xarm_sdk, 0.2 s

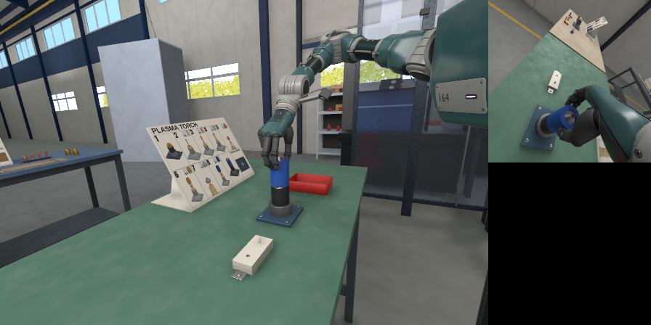R 440 -83 1018, 0 0 -100, 49 87 0, 45, tips 17 17 124, 24 76 125, 6 77 125, -10 43 56, -22 42 51. Base. Camera 395 530 1176, 22 -94 -24, -97 -21 -6
arm.set_servo_cartesian([439.7, -83.1, 1018.4, -179.8, 0.1, 150.4])
arm.set_gripper_position(395)
arm.move_thumb(16.5, 16.8, 124.4)
arm.move_index(24.4, 75.9, 125.3)
arm.move_middle(5.8, 76.9, 125.4)
arm.move_ring(-10.0, 43.3, 55.9)
arm.move_little(-21.9, 42.0, 50.9)
base.move(0.0, 0.0, 0.0)

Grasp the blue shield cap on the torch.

arm.set_servo_cartesian([440.6, -83.9, 1018.0, -179.7, 0.5, 135.9])
arm.set_gripper_position(261)
arm.move_thumb(16.6, 37.8, 120.4)
arm.move_index(22.5, 64.3, 123.3)
arm.move_middle(5.9, 64.0, 122.5)
arm.move_ring(-10.4, 42.9, 55.8)
arm.move_little(-21.3, 41.2, 51.1)
base.move(0.0, -0.1, 0.0)
